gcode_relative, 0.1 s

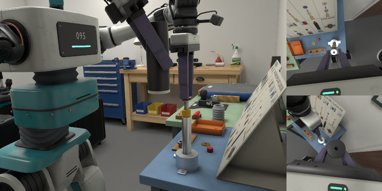R 443 -135 1132, 43 25 -87, 50 -86 0, 49. L 469 24 1030, 0 1 -100, -12 -99 -1, 35. Base. Camera 580 -641 1167, -34 92 -20, 94 33 -4

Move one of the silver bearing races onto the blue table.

T1 G91 G1 X0.0 Y0.0 Z0.0 A0.0 B0.0 C0.0 S39.3
T2 G91 G1 X0.0 Y0.0 Z0.0 A0.0 B0.0 C0.0 S0.0
